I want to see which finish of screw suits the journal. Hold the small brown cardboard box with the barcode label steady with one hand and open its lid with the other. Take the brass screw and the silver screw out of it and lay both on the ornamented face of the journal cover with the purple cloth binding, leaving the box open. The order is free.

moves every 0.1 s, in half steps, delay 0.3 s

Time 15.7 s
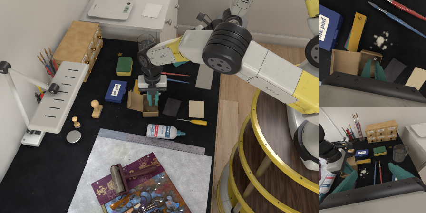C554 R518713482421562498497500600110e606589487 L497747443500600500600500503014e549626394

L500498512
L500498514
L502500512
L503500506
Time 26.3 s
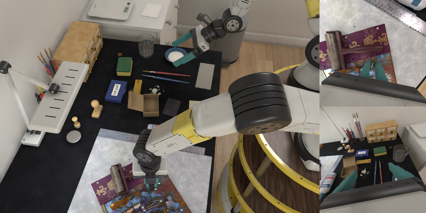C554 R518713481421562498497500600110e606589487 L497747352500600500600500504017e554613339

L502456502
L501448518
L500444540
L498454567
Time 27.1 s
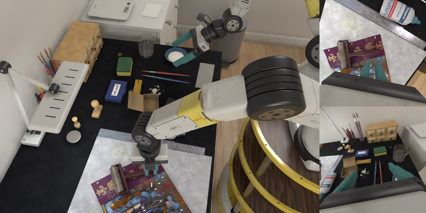C554 R518713481421562498498500600110e606589487 L497733361500600500600500504017e559605343

L497500604
L495498604
L497498604
L495498604
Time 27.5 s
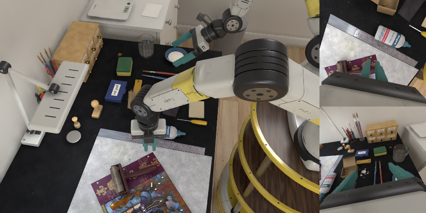C554 R518713481421562498497500600110e606589487 L495733383500600500600500504017e556606356

L495500604
L496500598
L497500589
L497504575
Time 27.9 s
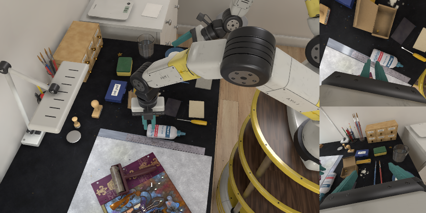C554 R518713482421562498498500600110e606589487 L494733406500600499600500504017e553610369

L497512561
L498520543
L501524522502502502500
L501520506
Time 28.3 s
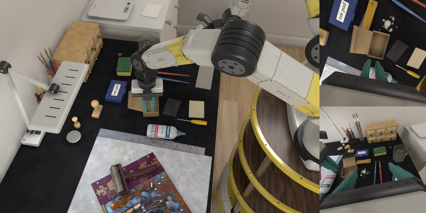C554 R518713482421562498498500600110e606589487 L493733426500600499600500504017e551616382

hold
hold
hold
L504514497
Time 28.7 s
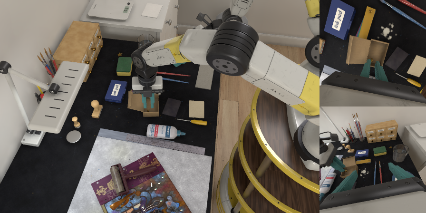C554 R518713482421562498498500600110e606589487 L492738432500600500600500503017e550620386

L504528497
L499528496
L497520496
L499516496
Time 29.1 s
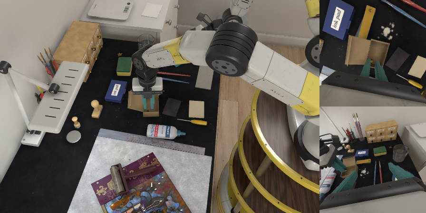C554 R518713482421562498497500600110e606589487 L492740432500600500600500503017e549621386

L500516498
L500512498
L502510500
hold
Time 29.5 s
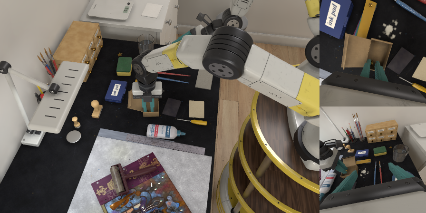C554 R518713482421562498497500600110e606589487 L492745432500600500600500503017e548624387

hold
L502498498500500500497
hold
hold
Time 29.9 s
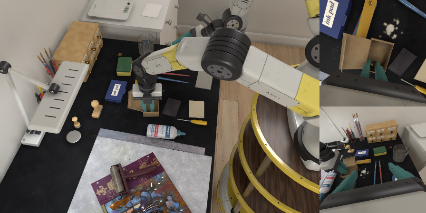C554 R518713482421562498497500600110e606589487 L492747432500600500600500503017e547626387

hold
L502498500500500500497
hold
L502498498500500500497
hold
L502498498500500500497
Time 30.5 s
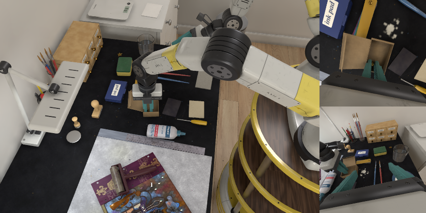C554 R518713482421562498497500600110e606589487 L492747432500600500600500503012e547626388

hold
hold
L504492499
L506484499
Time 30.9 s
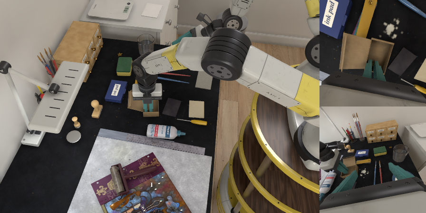C554 R518713482421562498497500600110e606589487 L492747432500600500600500503009e547626388

L504472499
L502460498
L503444491
L507436479
L512448446
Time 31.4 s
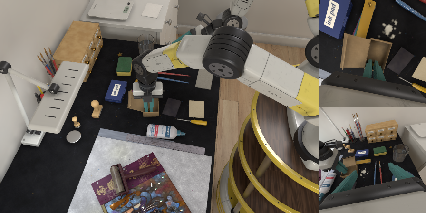C554 R518713482421562498497500600110e606589487 L492744432500600500600500503009e548623387

L517468413
L521486396
L522496392
L522498390
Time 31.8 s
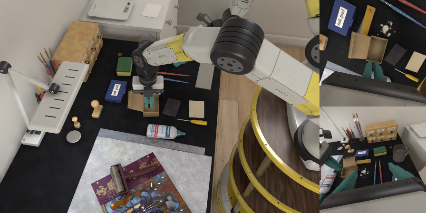C554 R518713482421562498497500600110e606589487 L494732427500600500600500503009e552614382

L522498390
L522500390
L524500391
L523498394
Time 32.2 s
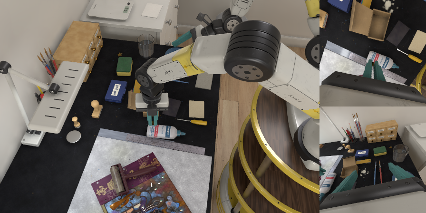C554 R518713482421562498497500600110e606589487 L498731404500600500600500503009e556606367

L521498396
L522500400
L521500408
L518502416
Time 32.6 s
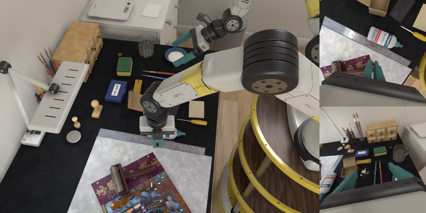C554 R518713481421562498497500600110e606589487 L502731380500600500600500503009e560601354

L515510425
L511524440
L510536456
L508542473
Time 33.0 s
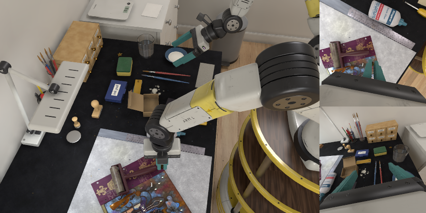C554 R518713481421562498497500600110e606589487 L507731360500600500600500503009e565599342

L506542485
L503536493
L502528498
L502520500
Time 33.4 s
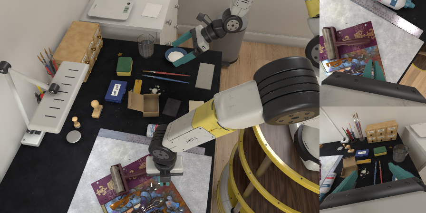C554 R518713481421562498497500600110e606589487 L508738349500600500600500503009e563602337

L502514502
L502506502
L502502500
hold
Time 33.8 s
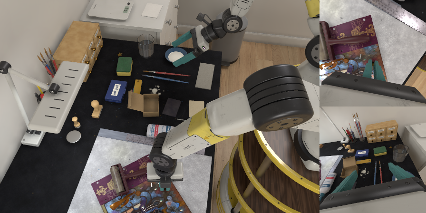C554 R518713481421562498497500600110e606589487 L509745349500600500600500503009e560606337

hold
L502498500
hold
L502500500
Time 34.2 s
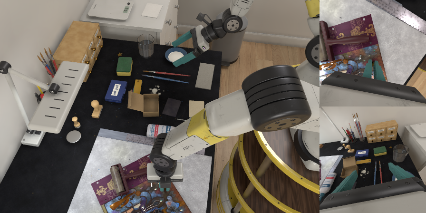C554 R518713481421562498497500600110e606589487 L508746349500600500600500503009e560607337

hold
hold
L502498500
hold
hold
hold
L502500500500500500509
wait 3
L502496500
L502488500
L502476500
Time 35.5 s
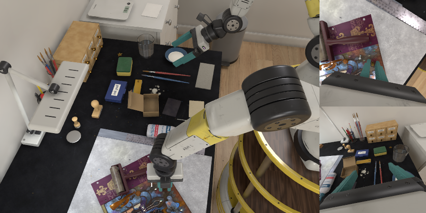C554 R518713481421562498497500600110e606589487 L509746349500600500600500503018e560607337

L502460500
L504442499500500500537
L510424499
L522412497
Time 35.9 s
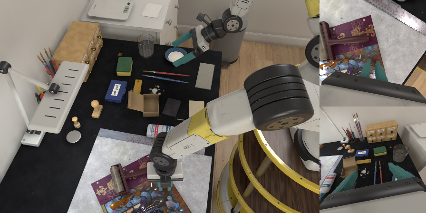C554 R518713481421562498497500600110e606589487 L509744349500600500600500503018e561605337

L540408494
L551416490
L549432491
L538452494
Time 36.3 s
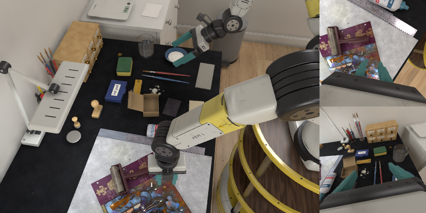C554 R518713481421562498497500600110e606589487 L511728348500600500600500503047e570596337

L520476497
hold
hold
hold
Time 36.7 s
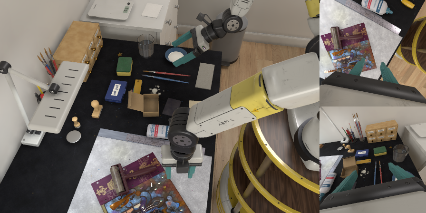C554 R518713481421562498497500600110e606589487 L520713347500600500600500503055e584585337

hold
hold
L502500502
hold
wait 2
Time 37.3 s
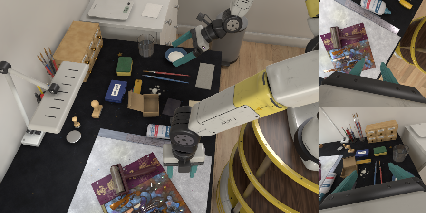C554 R518713481421562498497500600110e606589487 L521713347500600500600500503055e585584337

hold
hold
hold
hold
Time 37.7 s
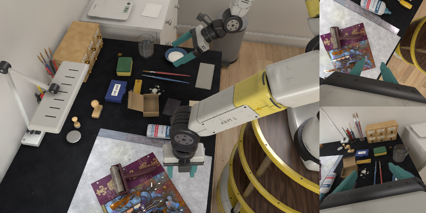C554 R518713481421562498497500600110e606589487 L521713347500600500600500503055e585584337

hold
hold
hold
hold
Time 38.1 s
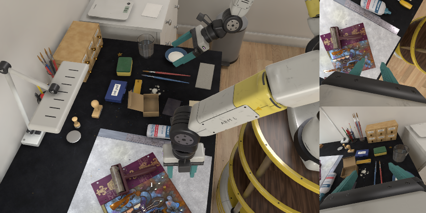C554 R518713481421562498497500600110e606589487 L521713347500600500600500503055e585584337

done
